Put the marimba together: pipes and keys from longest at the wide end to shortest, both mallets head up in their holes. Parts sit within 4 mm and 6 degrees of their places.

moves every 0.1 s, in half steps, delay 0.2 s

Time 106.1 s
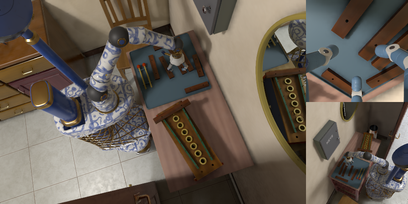C570 R506822423501600499584499555063t500460647i534520647m466520647e439714407

R508540581500514498500
R507538559502510498500
R503534532
R501524512
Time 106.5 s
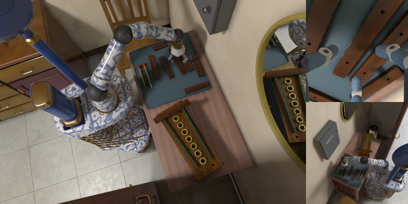C570 R508830442502600499589499545063t500460647i534520647m466520647e440726418

R502510502
R502502500500500500500
hold
hold
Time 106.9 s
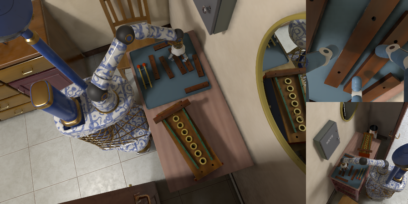C570 R508835444502600500590498544063t500460647i534520647m466520647e441731421

R500518500
R498536500502500500500
R498536500
R500522498
